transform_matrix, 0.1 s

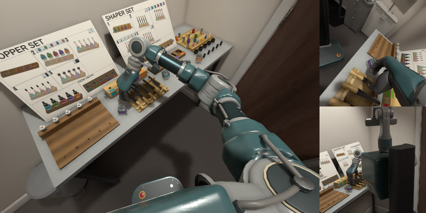R 512 13 61, 2 -5 -100, -49 87 -5, 25, tips 15 27 124, 24 67 125, 6 67 125, -10 40 66, -22 39 59. Base. Camera 123 -20 534, 53 -14 -83, -25 -97 0
matrix: -0.871 -0.490 0.024 0.512 -0.491 0.870 -0.046 0.013 0.002 -0.051 -0.999 0.061; gripper: 0.025; thumb: 0.015 0.027 0.124; index: 0.024 0.067 0.125; middle: 0.006 0.067 0.125; ring: -0.010 0.040 0.066; little: -0.022 0.039 0.059
base: 0.000 0.000 0.000

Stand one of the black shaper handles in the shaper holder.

matrix: -0.873 -0.487 0.025 0.513 -0.488 0.872 -0.045 0.012 0.000 -0.051 -0.999 0.060
